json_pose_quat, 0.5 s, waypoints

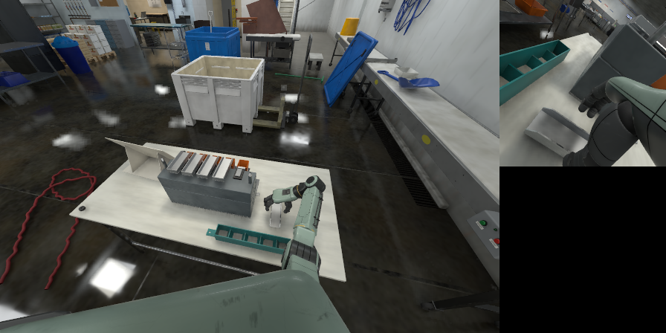R 273 533 67, -10 3 -99, -93 35 11, 78, tips 20 7 148, 31 104 150, 8 105 150, -14 48 80. Base. Head 80 45. Camera 44 80 881, 12 70 -71, 98 -17 0
{"arm": {"position": [0.273, 0.533, 0.067], "rotation": [0.032, 0.567, -0.822, -0.043], "gripper": 0.078, "thumb": [0.020, 0.007, 0.148], "index": [0.031, 0.104, 0.150], "middle": [0.008, 0.105, 0.150], "ring": [-0.014, 0.048, 0.080]}, "base": [0.000, 0.000, 0.000], "head": [1.395, 0.786]}

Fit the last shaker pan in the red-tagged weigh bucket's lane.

{"arm": {"position": [0.274, 0.534, 0.033], "rotation": [0.029, 0.567, -0.822, -0.046], "thumb": [0.020, 0.008, 0.149], "middle": [0.008, 0.105, 0.149], "ring": [-0.014, 0.048, 0.079]}}
